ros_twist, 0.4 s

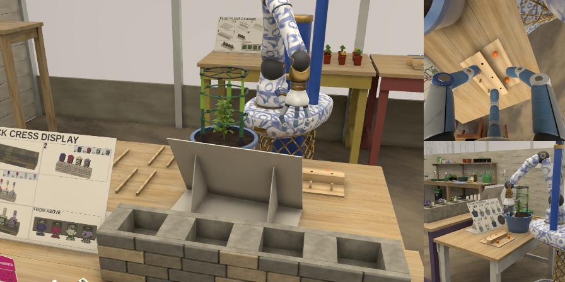R 326 238 197, 0 0 -100, -76 65 0, 53, tips 0 -39 147, 28 16 146, -28 17 147. Base. Camera 1744 838 769, -76 -53 -39, -57 82 0

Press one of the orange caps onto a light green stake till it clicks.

twist: {linear: {x: -0.007, y: 0.001, z: -0.224}, angular: {x: 0.00, y: 0.00, z: 0.00}}
gripper: {position: 0.044}
thumb: {thumb_x: 0.000, thumb_y: 0.010, thumb_z: -0.002}
index: {index_x: -0.009, index_y: -0.006, index_z: -0.001}
middle: {middle_x: 0.006, middle_y: -0.006, middle_z: -0.002}
cmd_vel: {linear: {x: 0.000, y: 0.000}, angular: {z: 0.000}}
